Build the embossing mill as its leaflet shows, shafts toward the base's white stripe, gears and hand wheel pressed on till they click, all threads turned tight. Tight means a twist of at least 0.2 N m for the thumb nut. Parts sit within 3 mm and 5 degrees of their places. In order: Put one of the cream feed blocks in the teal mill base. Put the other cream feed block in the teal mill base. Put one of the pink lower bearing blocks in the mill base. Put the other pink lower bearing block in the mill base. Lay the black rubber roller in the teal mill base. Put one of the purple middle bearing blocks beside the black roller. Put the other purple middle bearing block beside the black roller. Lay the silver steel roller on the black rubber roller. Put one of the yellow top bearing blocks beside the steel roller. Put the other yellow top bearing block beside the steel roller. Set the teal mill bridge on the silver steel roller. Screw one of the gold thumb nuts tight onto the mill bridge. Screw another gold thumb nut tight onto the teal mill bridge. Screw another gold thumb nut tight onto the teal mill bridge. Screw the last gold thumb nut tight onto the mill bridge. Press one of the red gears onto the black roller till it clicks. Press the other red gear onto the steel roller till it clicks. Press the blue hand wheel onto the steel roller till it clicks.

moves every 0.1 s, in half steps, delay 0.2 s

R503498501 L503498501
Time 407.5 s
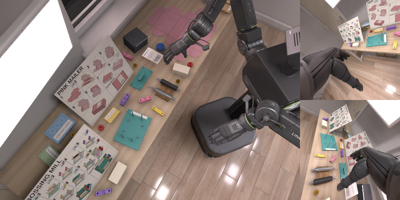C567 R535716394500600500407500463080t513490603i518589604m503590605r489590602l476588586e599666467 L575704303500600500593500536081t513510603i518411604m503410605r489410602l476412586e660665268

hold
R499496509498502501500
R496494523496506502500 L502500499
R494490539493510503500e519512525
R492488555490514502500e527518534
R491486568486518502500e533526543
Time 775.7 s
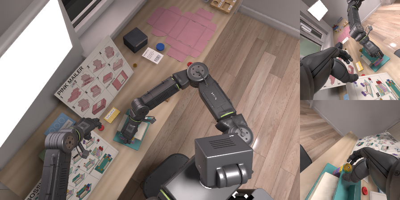C567 R483766311497600495449494414034t512516604i520563605m505563605r492534554l482533547e558706367 L448714304500600499452499412040t512487604i520434605m506434605r492466555l482467550e440681212

R502498499l500500501
Rl501500501
Rl501500502
R503484501 L513498484
R505460502e508474503 L527498454500498500500
R517440521501506502500 L537498433502496499500
R536432550502516499500 L543500424502494499500
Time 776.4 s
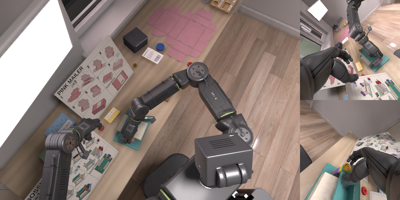C567 R483765311497600495449494414034t512516604i520563605m505563605r492534556l482533550e558706367 L449714302500600499452499412040t512487604i520434605m506434605r492466555l482467550e440681211

R552440585502526499500 L536500440
R566452609503532497500e607470530 L523500467
R572464624503534497500e616476524
R576468627502536495500e616478515
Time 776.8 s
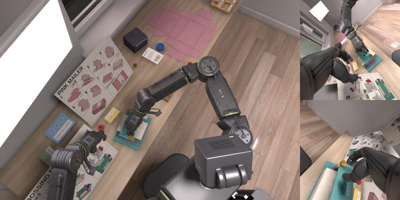C567 R489754321496600496440494420034t512516604i520563605m505563605r492534556l482533550e567698371 L455714291500600501455501411040t512487604i520434605m506434605r492466555l482467550e443687199

R574470623502536495500e613486508
R573468619504534494500e604490501
R565474605505530496500e589494496 L504498498
R552480585503524497500e567496494
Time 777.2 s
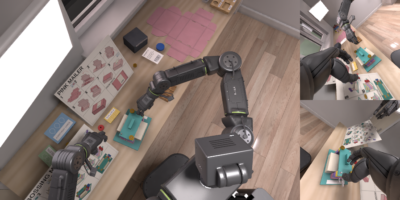C567 R501748343497600498424497435034t512516604i520563605m505563605r492534556l482533550e588695374 L455714290500600500455500411040t512487604i520434605m506434605r492466555l482467550e443688198

R534486557501516497500
R518492529501508497500
hold
hold
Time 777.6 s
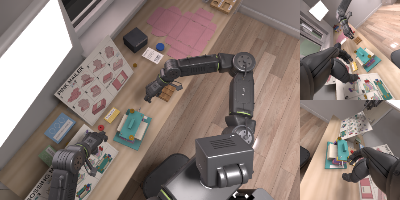C567 R510745357499600499416499446034t512516604i520563605m505563605r492534556l482533550e602694373 L456714290500600500455500411040t512487604i520434605m506434605r492466555l482467550e443688198

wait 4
R501500497 L501498497
hold
hold
R501498497
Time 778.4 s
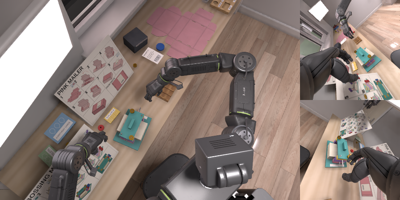C567 R510745358499600500415499447034t512516604i520563605m505563605r492534556l482533550e602694373 L455714290500600500455500411040t512487604i520434605m506434605r492466555l482467550e443688198

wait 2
B501500501
B507501507
B517503520
L496502502 B529506533
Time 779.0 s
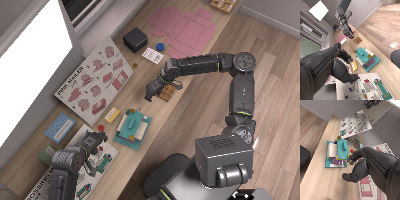C567 R510744357499600500416499446034t512516604i520563605m505563605r492534556l482533550e602694373 L455714290500600500455500411040t512487604i520434605m506434605r492466555l482467550e443688198

B540508544
B548510552
B551511557
B550511557
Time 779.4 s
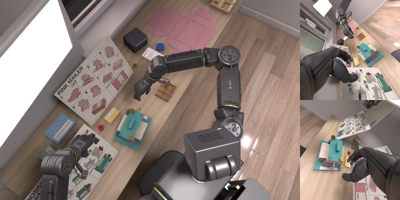C567 R492744359499600500421499439034t512516604i520563605m505563605r492534556l482533550e581694383 L444714287500600500463500407040t512487604i520434605m506434605r492466555l482467550e439688195

B546510553
B540508545
B531506534
B519504521
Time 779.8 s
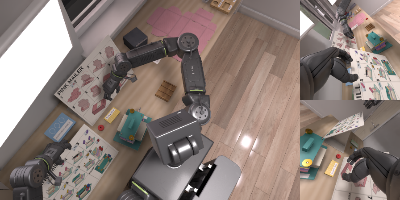C567 R456745359500600500432500427034t512516604i520563605m505563605r492534556l482533550e541694397 L420714280500600500479500402040t512487604i520434605m506434605r492466555l482467550e432688187

hold
hold
hold
hold
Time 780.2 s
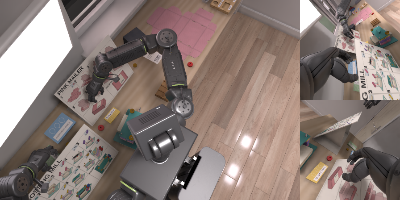C567 R441745356500600500437500422034t512516604i520563605m505563605r492534556l482533550e524693401 L410714275500600500486500401040t512487604i520434605m506434605r492466555l482467550e429688184

hold
R496502502
hold
hold
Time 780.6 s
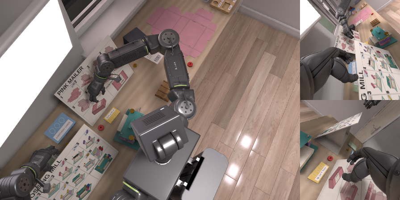C567 R442745356499600500437499422034t512516604i520563605m505563605r492534556l482533550e524694401 L412714275500600500486500401040t512487604i520434605m506434605r492466555l482467550e429688184

hold
hold
hold
R485512480500498500500t500497500i500503500m500503500
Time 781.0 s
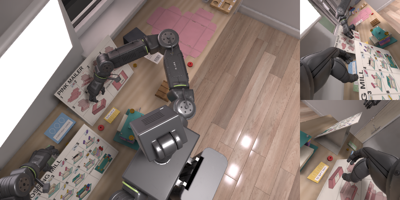C567 R442744356499600500437499422034t512516604i520563605m505563605r492534556l482533550e524694401 L412714275500600500486500401040t512487604i520434605m506434605r492466555l482467550e429688184

R466526460500496500500
R442544433500494500500
R427556415500494500500e391512465
R417564402500492500500e379518452
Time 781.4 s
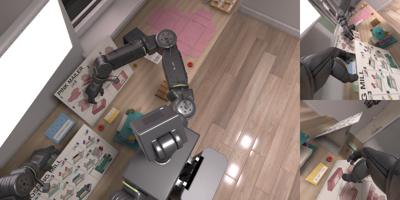C567 R439747353500600500438499422038t512514604i520565605m505565605r492534556l482533550e520694400 L412714275500600500486500401040t512487604i520434605m506434605r492466555l482467550e429688184

R413568397501492502500e376528440
R413568397501492502500e378538429
R413568397501492502500e385546420
R413568397501490502500e392550410
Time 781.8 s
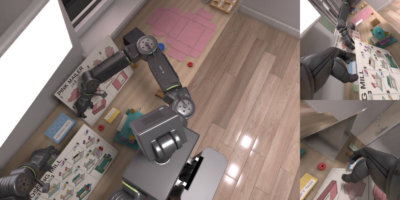C567 R425757338501600500442500419040t512513604i520565605m505566605r492534556l482533550e500697393 L411714275500600500486500401040t512487604i520434605m506434605r492466555l482467550e429688184

R413568397500490504500e397558397
R413566399500492504500
R418564406500494504500
R440558427
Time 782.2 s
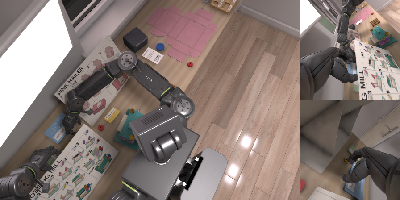C567 R409770320502600500447501415040t512513604i520565605m505566605r492534556l482533550e480706377 L411714275500600500486500401040t512487604i520434605m506434605r492466555l482467550e429688184

R463552452501496502500
R482532477
R494516491
hold
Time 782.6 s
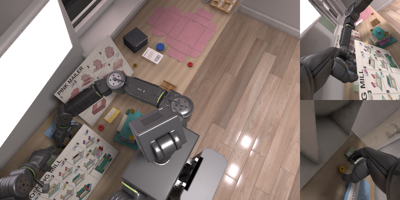C567 R397781306501600500450500413040t512513604i520565605m505566605r492534556l482533550e469716360 L411714275500600500486500401040t512487604i520434605m506434605r492466555l482467550e429688184

hold
hold
hold
hold
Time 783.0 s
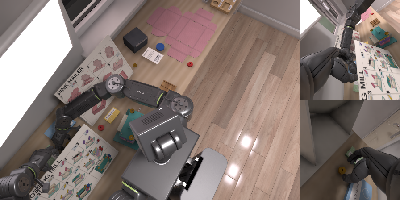C567 R396783305501600500450500413040t512513604i520565605m505566605r492534556l482533550e469718358 L411714275500600500486500401040t512487604i520434605m506434605r492466555l482467550e429688184

hold
hold
hold
R503496501
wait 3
R503512501499500503500
R501526502
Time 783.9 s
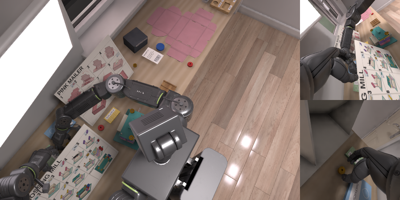C567 R395782305501600500450500413040t512513604i520565605m505566605r492534556l482533550e469718358 L411714275500600500486500401040t512487604i520434605m506434605r492466555l482467550e429688184

R501534502
R501534502
R503530501
R503526501
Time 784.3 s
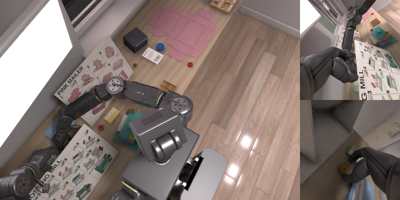C567 R395787305500600499450499413040t512513604i520565605m505566605r492534556l482533550e469721357 L411714275500600500486500401040t512487604i520434605m506434605r492466555l482467550e429688184

R504516500501502502500
hold
hold
R503498501500500500500
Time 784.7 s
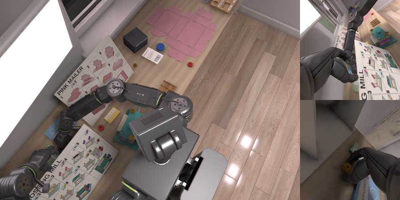C567 R395791305499600500450499413040t512513604i520565605m505566605r492534556l482533550e469724356 L411714275500600500486500401040t512487604i520434605m506434605r492466555l482467550e429688184

hold
R502498499
hold
Rt500503501i500498501m500497500
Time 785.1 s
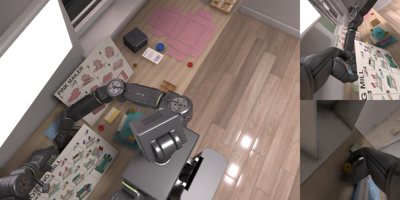C567 R395791305499600500450500413040t512513604i520565605m505566605r492534556l482533550e469724356 L411714275500600500486500401040t512487604i520434605m506434605r492466555l482467550e429688184

Rt500505501i500495501m500495500
Ri500495500m500495500
Rt500505500i500493500m500495500
Rt500506500i500493500m500495500
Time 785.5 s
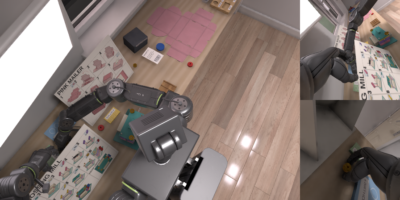C567 R395791305499600500450500413033t512516605i520562606m505562605r492534556l482533550e469724356 L411714275500600500486500401040t512487604i520434605m506434605r492466555l482467550e429688184

Ri500494500m500495500
Rt500505500i500493500m500495500
Rt500505500i500497500m500495500
Rt500500499i500498499m500495500
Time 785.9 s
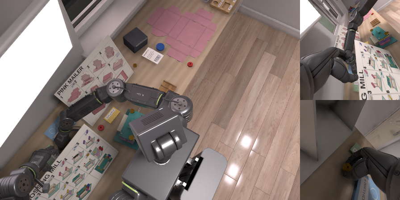C567 R395791305499600500450500413021t512522605i520555606m505556605r492534556l482533550e469724356 L411714275500600500486500401040t512487604i520434605m506434605r492466555l482467550e429688184

Rm500495500
Rt501509498i499494499m500498499
Rt502521495i499490498m500495497r500500498l500500498
Rt503528491i498486496m499491495
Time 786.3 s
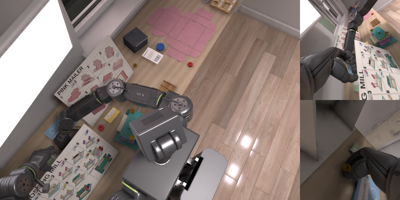C567 R395791305499600500450500413019t512520605i520554605m505551606r492534556l482533550e469724356 L411714275500600500486500401040t512487604i520434605m506434605r492466555l482467550e429688184

Ri498485495m499490495r500500497
Ri497484494m499489495l501500498
Rt504525490r500500498
Rt505526490i496484494r500500498l500500498
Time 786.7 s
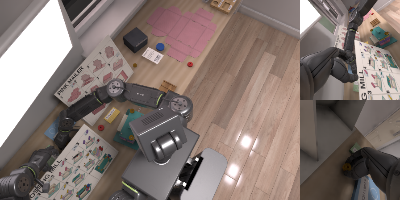C567 R395791305499600500450500413015t511525605i521553606m505551605r492534553l482533548e469724356 L411714275500600500486500401040t512487604i520434605m506434605r492466555l482467550e429688184

Rr500500498l500500498
Rt505527489i497483494r500500498
Rr500500498l500500498
R503494501t505528489m500489495r500500498
